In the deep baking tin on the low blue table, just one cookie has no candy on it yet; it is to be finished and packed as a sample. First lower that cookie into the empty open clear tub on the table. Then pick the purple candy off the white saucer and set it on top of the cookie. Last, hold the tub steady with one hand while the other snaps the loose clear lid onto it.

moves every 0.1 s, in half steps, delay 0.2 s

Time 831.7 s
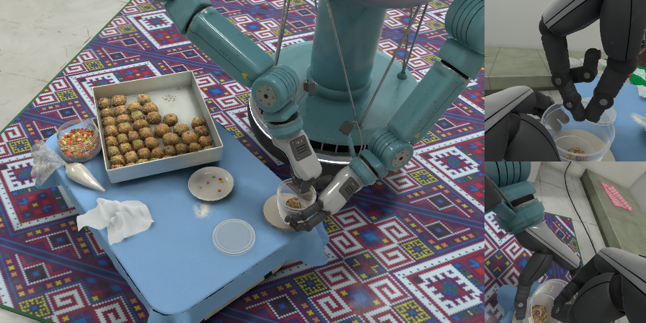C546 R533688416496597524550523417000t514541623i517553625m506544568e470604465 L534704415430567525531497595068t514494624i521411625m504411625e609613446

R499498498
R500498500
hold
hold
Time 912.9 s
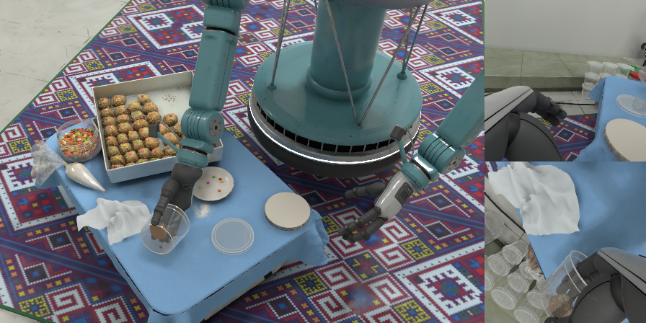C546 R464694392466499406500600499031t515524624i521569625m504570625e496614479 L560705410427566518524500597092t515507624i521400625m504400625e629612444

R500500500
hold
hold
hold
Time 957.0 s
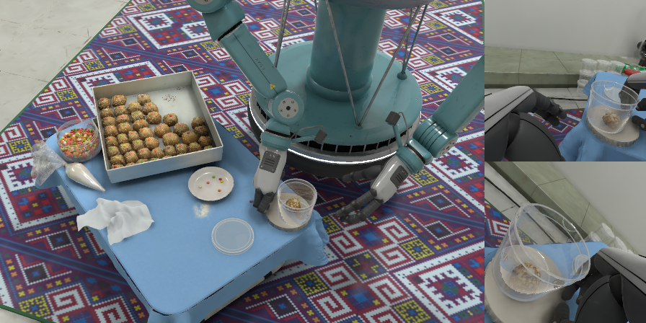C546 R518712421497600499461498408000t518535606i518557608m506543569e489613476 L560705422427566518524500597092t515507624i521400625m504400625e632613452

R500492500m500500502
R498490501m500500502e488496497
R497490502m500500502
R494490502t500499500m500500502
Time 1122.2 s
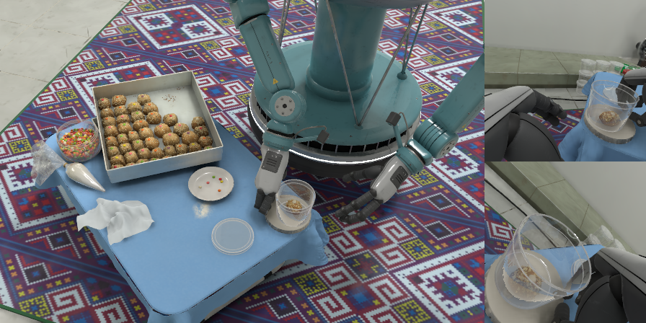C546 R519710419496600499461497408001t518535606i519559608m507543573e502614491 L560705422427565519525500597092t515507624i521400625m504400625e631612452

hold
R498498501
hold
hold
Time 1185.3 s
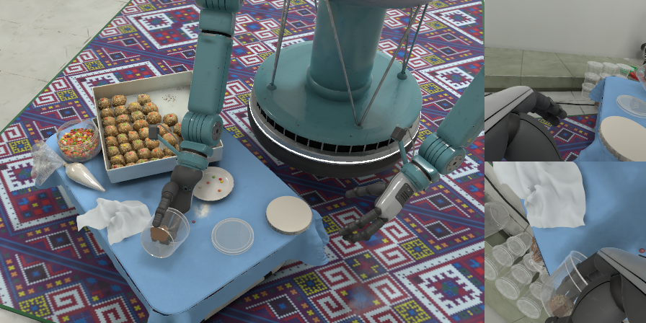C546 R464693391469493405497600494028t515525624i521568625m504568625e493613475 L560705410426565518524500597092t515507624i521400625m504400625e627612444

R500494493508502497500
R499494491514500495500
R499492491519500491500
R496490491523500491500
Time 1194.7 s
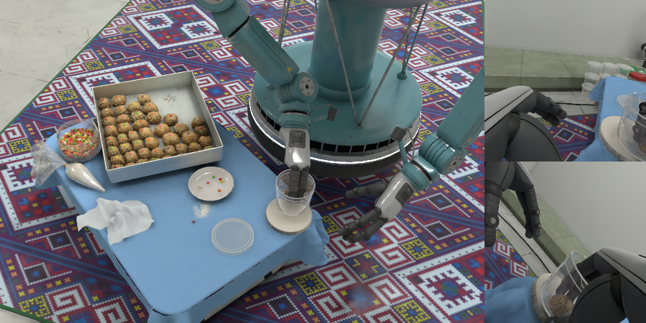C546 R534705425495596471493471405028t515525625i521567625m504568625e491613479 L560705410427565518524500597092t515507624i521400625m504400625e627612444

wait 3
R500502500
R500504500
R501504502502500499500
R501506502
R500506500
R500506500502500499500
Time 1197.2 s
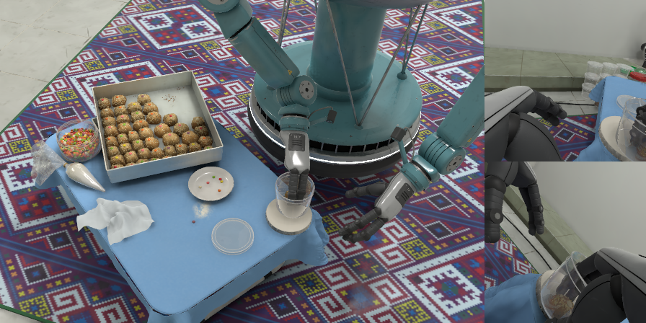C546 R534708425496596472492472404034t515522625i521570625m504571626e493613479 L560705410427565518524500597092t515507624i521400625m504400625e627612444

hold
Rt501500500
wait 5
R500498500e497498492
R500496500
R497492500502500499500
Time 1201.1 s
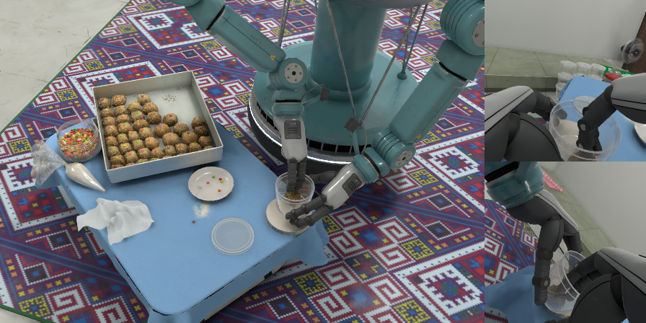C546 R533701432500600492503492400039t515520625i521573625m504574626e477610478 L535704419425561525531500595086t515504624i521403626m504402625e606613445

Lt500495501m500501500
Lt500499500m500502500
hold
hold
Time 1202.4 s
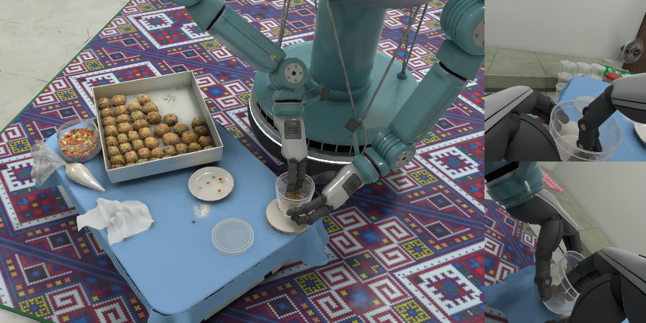C546 R533701432500600492503492400039t515520625i521573625m504574626e477610478 L535704419425561525531500595069t515495624i521411625m504413626e606613445

Lt501492500i500505500m500502500
Li500506500
hold
hold
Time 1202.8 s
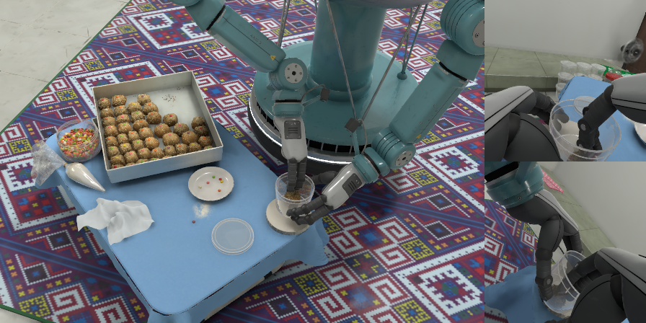C546 R533701432500600492503492400039t515520625i521573625m504574626e477610478 L535704419425561525531500595068t515493624i521410625m504412625e606613445

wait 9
R500504500
R498506501
R500504503
R501504502
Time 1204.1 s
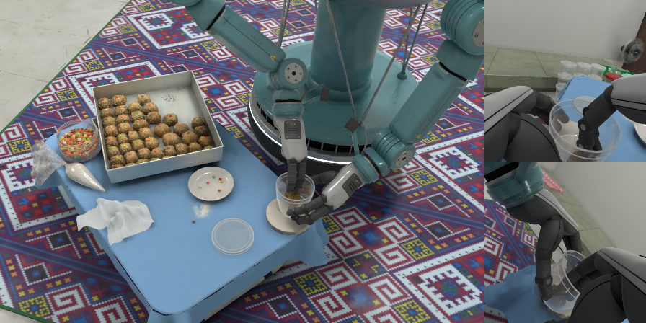C546 R533702432500600492503492400039t515520625i521573625m504574626e477610478 L535704419425561525531500595068t515494624i521410625m504412625e606613445

hold
R500502500
Ri500501500
hold
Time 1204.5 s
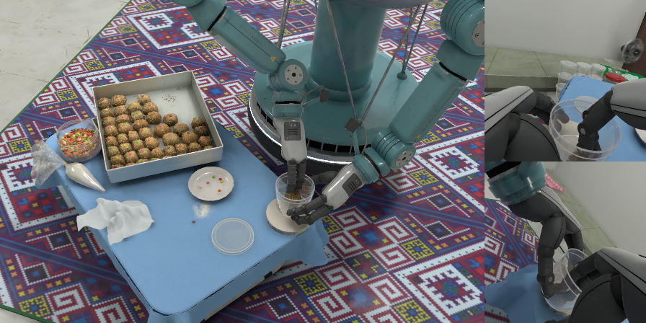C546 R533703432500600491503491400039t515520625i521573625m504574626e478610478 L535704419425562525531500595068t515494624i521410625m504412625e606613445

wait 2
R500502497
hold
R500502497
R500502497
R502502496
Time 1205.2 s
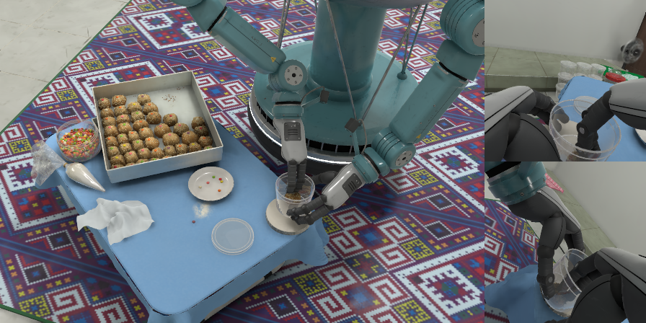C546 R533703432500600491503491400039t515520625i521573625m504574626e478610478 L535704419425561525531500595068t515494624i521410625m504412625e606613445

hold
R500502497i500501501
R498502497500500500500
hold
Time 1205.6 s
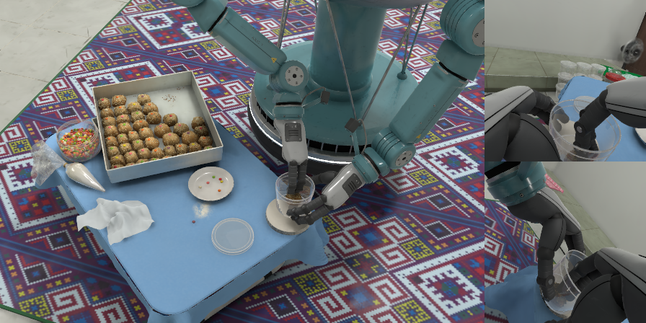C546 R533703431500600491503491400039t515520625i521573625m504574626e478611478 L535704419425561525531500595068t515494624i521410625m504412625e606613445

R499502498
Ri500502500
hold
hold
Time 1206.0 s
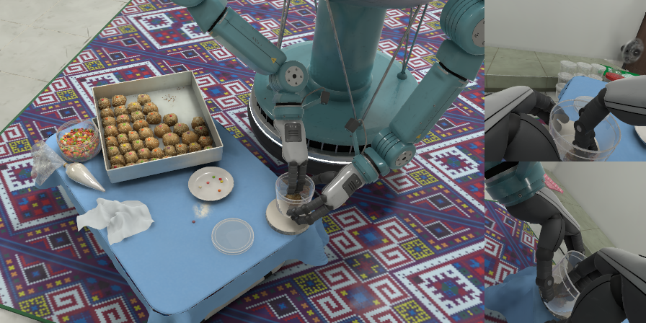C546 R533703431500600491503491400039t515520625i521573626m504574626e478611478 L535704419425561525531500595068t515494624i521410625m504412625e606613445

R499498498
R498490497
R498480494
R499470491i500499500e479492491
R496458488e472488488
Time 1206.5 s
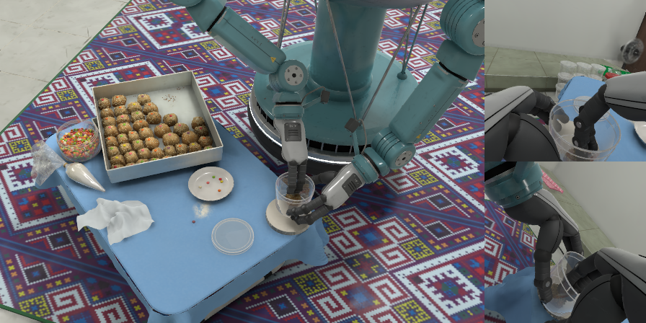C546 R533700430500600491503491400039t515520625i521574626m504574626e477610478 L535704419425561525531500595068t515494624i521410625m504412625e606613445

R492452486e466486490
R484452485e462482493
R473458483502500499500e459480491 L500500500
R463466483503500500500 L498496497
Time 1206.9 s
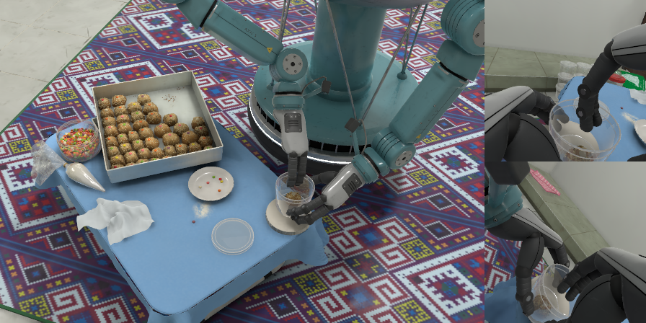C546 R531691428500600491503491400039t515520625i521574626m504574626e470607475 L535704419425562525531500595068t515494624i521410625m504412625e606613445

R461476484 L501498494
R468484486503500500500 L500496490
R480490493 L501498487
R489494495 L502498486
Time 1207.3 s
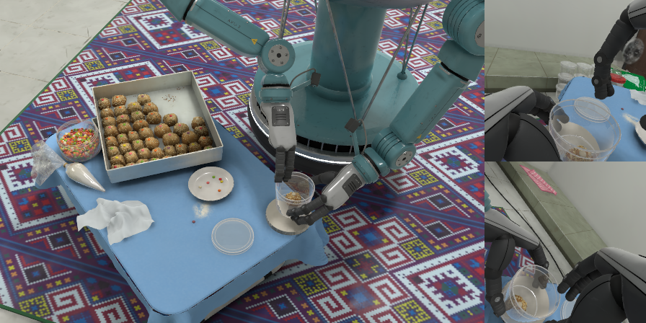C546 R523685424500600493503493400039t515520625i521573626m504574626e462603474 L535704418425561525531500595068t515494624i521410625m504412625e607613444

L501498487
L501500487
L499500488
L500502490
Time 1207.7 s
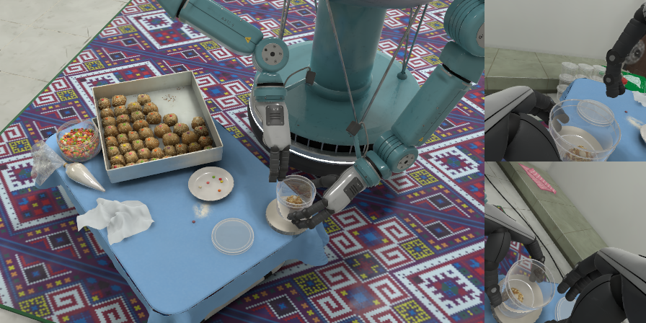C546 R522685424500600494503494400039t515520625i521573626m504574626e461602474 L535703415425561525531500595068t515494624i521410625m504412625e606613443

hold
L499502498
hold
L499502498
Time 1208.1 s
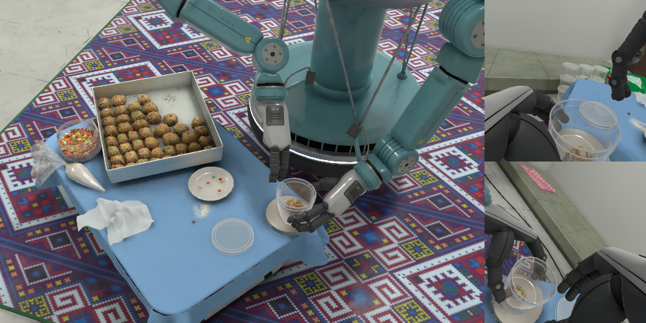C546 R522685424500600494503494400039t515520625i521573626m504574626e461602474 L535704414425561525531500595068t515494624i521410625m504412625e603612441

L499502498
hold
hold
hold
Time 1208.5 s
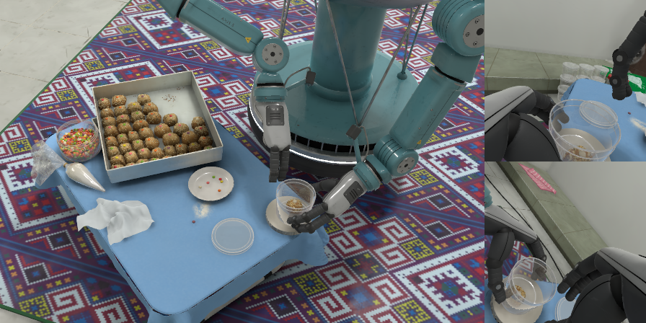C546 R522685424500600494503494400039t515520625i521573626m504574626e461602474 L535704414425562525531500595068t515494624i521410625m504412625e600611441

Lt500497500i500503500
Lt500499500i500501500m500501500
Lt500501500i500499500m500499500
Lt500502500i500498500m500498500
Lt500502500i500497500m500497500
Lt500503500i500497500m500496500
Lt500509500i500493500m500491500
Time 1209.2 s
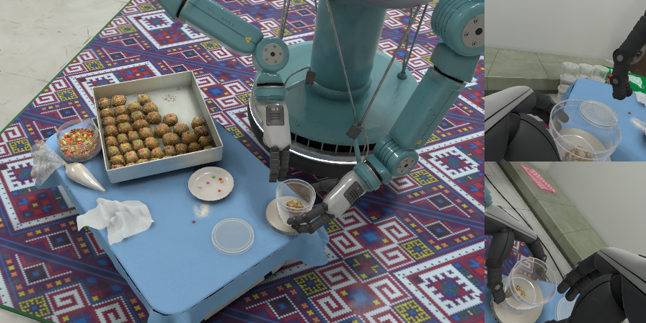C546 R522685424500600494503494400039t515520625i521573626m504574626e461602474 L535704414425561525531500595072t515496624i521408625m504411625e600611441

Lt500511500i500493500m500490500
Lt500508500
hold
hold
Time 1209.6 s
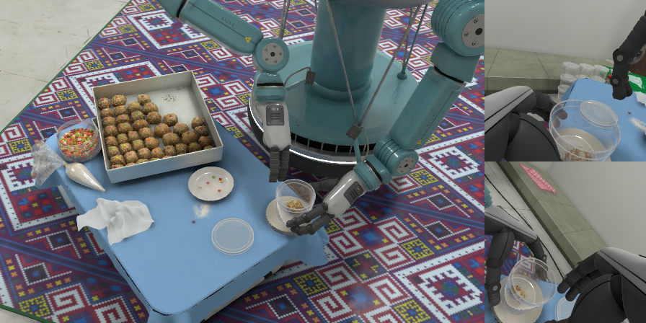C546 R522685424500600494503494400039t515520625i521573626m504574626e461602474 L535704414425561525531500595091t515506624i521400625m504401626e600611441

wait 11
Ri500501500m500499499
Rt500493501i499509501m500490495
Rt500481501i497521501m501478479
Rt500473499i495525499m501472461
Rt500474497i495523497m501480456
Ri498514497m501493474
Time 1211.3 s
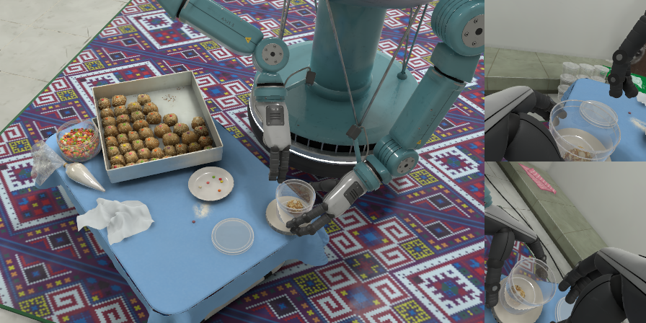C546 R522685424500600494503494400049t515509626i519588627m505557613e461602474 L535704414425561525531500595092t515507624i521400625m504400625e600611441

Rt500492498i499507498m501498489
Rm501500495
hold
R497500500t500510502i499495502
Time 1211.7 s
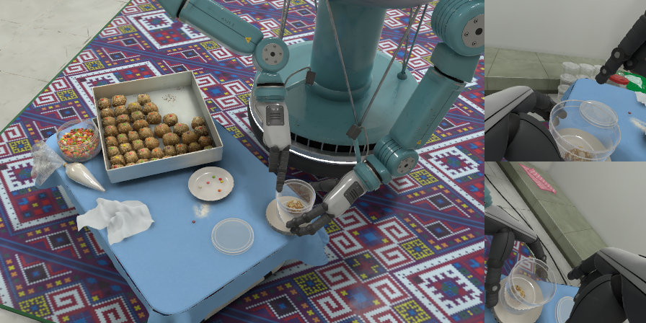C546 R522685424500600494503494400072t515488623i516606624m506544578e461602474 L535704414425561525531500595092t515507624i521400625m504400625e600611441

R496502498t500516501i499489502m500500499 L503500500
R493502498500502500500t500516498i500489501 L506500498
R488504497t500511494i500488499 L510500497
R479504495500504500500t500510488i500489492 L511500495
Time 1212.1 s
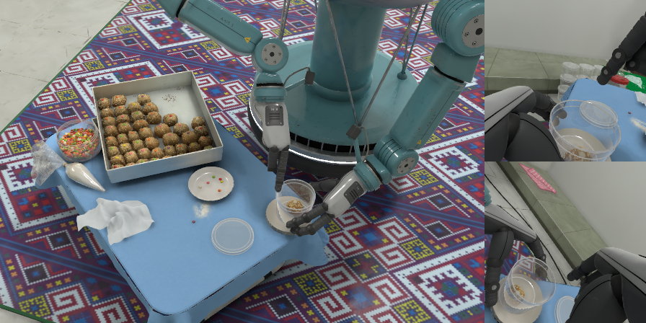C546 R521685424500600494503494400057t515499625i515598626m506544574e461602474 L535704414425561525531500595092t515507624i521400625m504400625e601612441

R475506493500506500500t501511485i500487485 L515500494
R472508493500508500500t501511488i501489484 L517500493
R467510492500508500500t501513492i501490489 L522500493
R463510490500508500500i501490496 L522500493
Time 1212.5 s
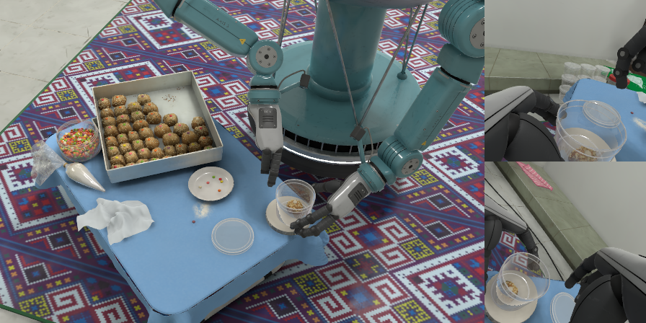C546 R517686423500600494499494400034t516514611i515581615m506544574e459602475 L538704413425562525531500595092t515507624i521400625m504400625e605612441

R460510490500510500500t501512499i501490499e488492497 L526500491
R459512488500510500500i502488500 L526500491
R455512486500512500500i502489500 L529500492
R453512487502512499500i500495500 L530500493500498500500
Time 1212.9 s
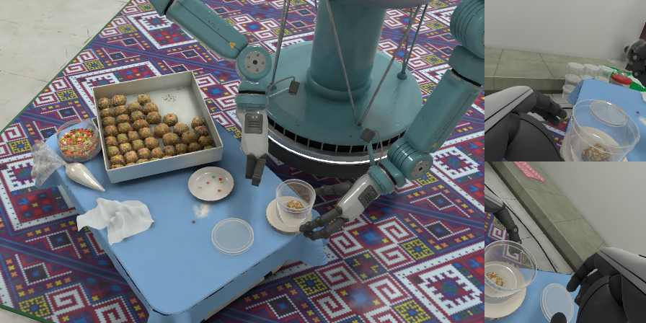C546 R509688420500600494493494400015t517526606i517569608m506544574e457600475 L543704411425561525531500595092t515507624i521400625m504400625e611613440

R451514487502512499500t500504500i500496500 L531500495
R448516483500512500500t499497499i500497499 L531500495499498498500
R448516483501512502500t500503497i502489496m500500498 L529500496498496497500
R450516482501512502500t500501500i500499500m499500500 L530502500499494496500
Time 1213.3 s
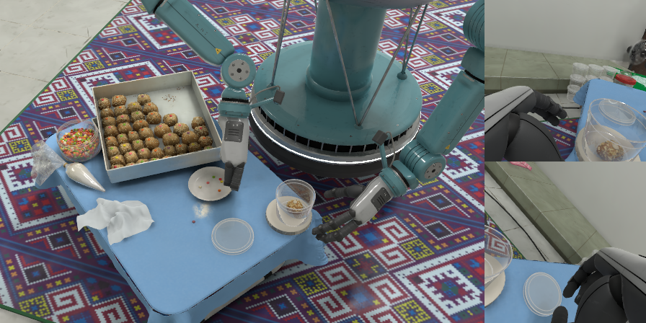C546 R499691417500600494484494401005t517532607i518561608m506543574e455599476 L549704409425562524531500595092t515507624i521400625m504400625e617613440

R450516482501512502500m500500501e497494490 L528502504499494496500
R451518481501512502500t500501501i499503501m500500501 L525502507
R454520481503514500500i499502501 L523502511499496498500
R460522482503512500500t500501500i500501500 L518500514499496498500
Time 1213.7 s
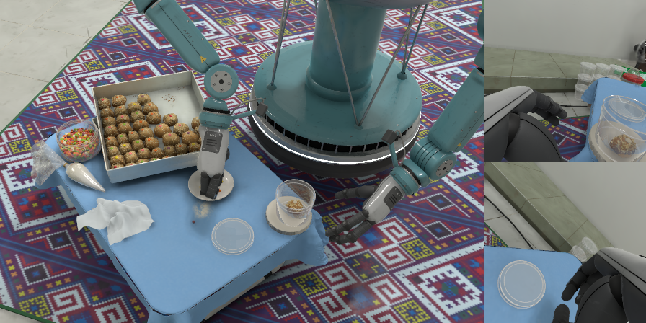C546 R488695414498600495476495403003t517533606i518558607m506543574e454598475 L556705410426564521527500596092t515507624i521400625m504400625e623612442

R464524484501512502500 L516500518499496496500
R472530488501512502500 L511500519
R480534493501510502500 L508500521
R485534493501508502500 L507500522
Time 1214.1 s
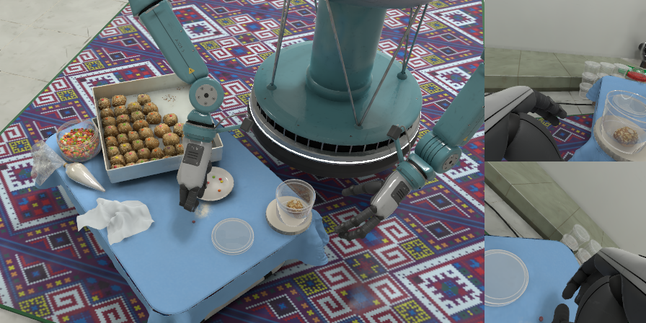C546 R480700410497600497467496406003t517534606i518559608m506543574e457600473 L559705413427566518524500597092t515507624i521400625m504400625e628612447

R492534496501506502500 L503500525
R496532498500504500500 L502502526
R499528498500502500500 L501500522
R500522500 L499500518
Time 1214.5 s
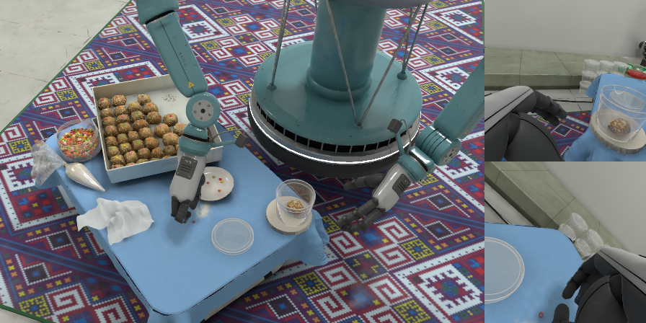C546 R477707409497600498462497408003t517534606i518559608m506543574e464603471 L561705418427566518524500597092t515507624i521400625m504400625e630612450

R501516502 L499500516
L499500513
R500502500 L501500509
hold
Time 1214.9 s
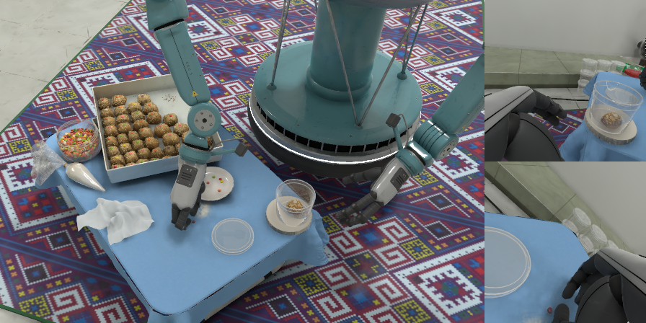C546 R477711409497600498461497408003t517534606i518559608m506543574e468605470 L560705421427566518524500597092t515507624i521400625m504400625e631613453

hold
hold
R502500499
R503502500
R506502501
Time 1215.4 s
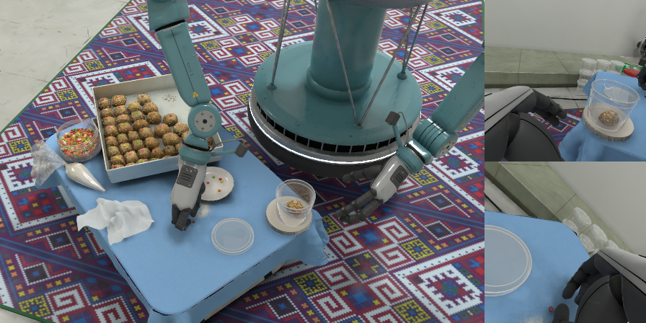C546 R477711409496600498461497408003t517534606i518559608m506543574e468605470 L560705422427566518524500597092t515507624i521400625m504400625e631612453

R507502502
R506502501
hold
hold
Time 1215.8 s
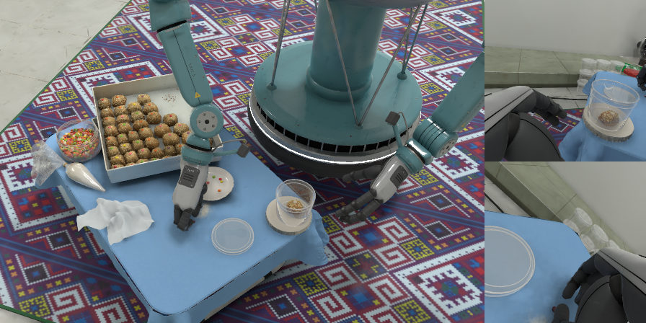C546 R478712409497600498461497408003t517534606i518559608m506543574e469605470 L560705422427566518524500597092t515507624i521400625m504400625e631612453

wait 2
R501502502502502499500
R504506502
R503510500
R501510502
